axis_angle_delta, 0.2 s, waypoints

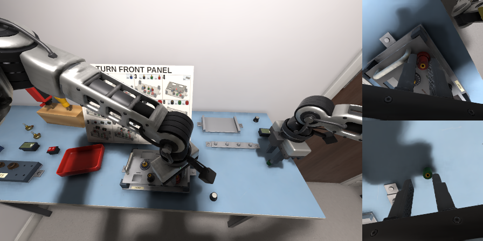R 369 -317 43, 1 0 -100, -100 3 -1, 30. L 286 13 64, 0 0 -100, -63 77 0, 19. Base. Head 0 46. Camera 121 0 472, 70 0 -72, 0 -100 0

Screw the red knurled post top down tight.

right position: 0.0 0.0 0.0
left position: 0.0 0.0 0.0; gripper: 0.6
base: 0.0 0.0 0.0
